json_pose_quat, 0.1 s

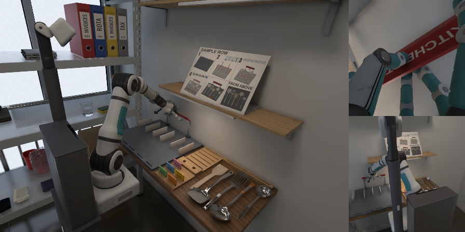R 726 286 174, 79 0 -61, 61 0 79, 2, tips 0 -9 145, 89 -29 145, 6 7 145, -6 7 145, -89 -29 145. Base. Camera -200 -707 748, 62 67 -41, 75 -66 6
{"arm": {"position": [0.726, 0.286, 0.174], "rotation": [0.310, 0.635, 0.635, 0.310], "gripper": 0.002, "thumb": [0.000, -0.009, 0.145], "index": [0.089, -0.029, 0.145], "middle": [0.006, 0.007, 0.145], "ring": [-0.006, 0.007, 0.145], "little": [-0.089, -0.029, 0.145]}, "base": [0.000, 0.000, 0.000]}

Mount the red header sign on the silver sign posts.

{"arm": {"position": [0.730, 0.285, 0.167], "rotation": [0.307, 0.637, 0.637, 0.308], "gripper": 0.000, "thumb": [0.000, 0.009, 0.133], "index": [0.090, -0.030, 0.145], "middle": [-0.005, -0.005, 0.135], "ring": [0.005, -0.003, 0.135], "little": [-0.090, -0.029, 0.145]}}
